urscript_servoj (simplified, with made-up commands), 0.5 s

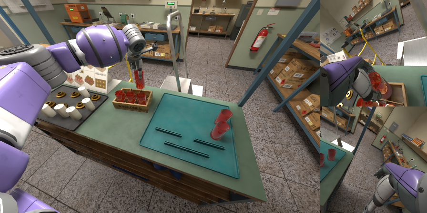R joints 125 115 -74 130 -94 84 -151, 301 -450 306, 0 0 -100, 97 -25 0, 96, tips 15 -12 123, 21 106 124, 4 106 125, -13 107 122. L joints 108 48 -85 83 53 -85 77, 620 318 203, 0 0 -100, -75 -66 0, 46, tips 15 -15 124, 24 -76 125, 6 -76 125, -10 -43 56. Torso joints 476. Base. Camera 140 26 507, 66 23 -72, 32 -95 0
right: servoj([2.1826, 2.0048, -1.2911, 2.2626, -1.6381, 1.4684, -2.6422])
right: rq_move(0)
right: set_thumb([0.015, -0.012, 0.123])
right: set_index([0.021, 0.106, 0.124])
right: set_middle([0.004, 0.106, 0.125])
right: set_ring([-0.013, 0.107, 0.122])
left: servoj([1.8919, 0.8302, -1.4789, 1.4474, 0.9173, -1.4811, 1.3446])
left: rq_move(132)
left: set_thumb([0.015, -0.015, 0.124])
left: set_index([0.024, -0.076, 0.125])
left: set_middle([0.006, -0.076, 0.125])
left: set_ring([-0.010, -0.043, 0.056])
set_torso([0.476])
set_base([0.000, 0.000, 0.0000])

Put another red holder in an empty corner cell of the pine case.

right: servoj([2.1804, 2.0045, -1.2958, 2.2623, -1.6412, 1.4656, -2.6421])
left: servoj([1.8815, 0.9382, -1.4845, 1.3199, 0.9136, -1.4518, 1.3357])
left: rq_move(170)
left: set_thumb([0.016, -0.037, 0.120])
left: set_index([0.023, -0.064, 0.123])
left: set_middle([0.006, -0.065, 0.122])
